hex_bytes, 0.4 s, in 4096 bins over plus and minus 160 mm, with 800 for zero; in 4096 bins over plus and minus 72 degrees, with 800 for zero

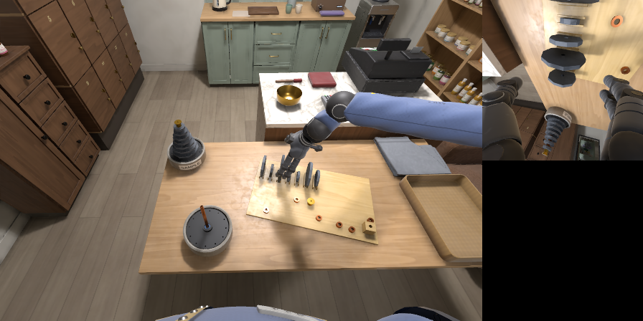R 186 719 620, -24 91 33, -23 28 -93, 149, tips 0 -87 177, 15 85 178, -15 85 178. Base. Head 0 50. Camera 1728, 0 77 64, 100 0 0

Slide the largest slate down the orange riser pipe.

8CB7FA9BA80682B794058800800800800800800800800800800800800800800
